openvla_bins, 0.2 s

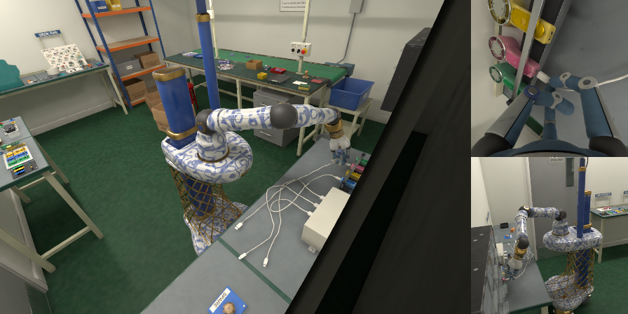R 532 28 1030, 42 84 35, -56 -6 83, 14, tips 0 28 103, 7 4 137, -6 5 137. Base. Camera 759, -7 -77 -63

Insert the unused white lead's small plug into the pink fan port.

129 128 127 120 132 122 25 128 128 128 128 128 128 128 128 128 128 128 128
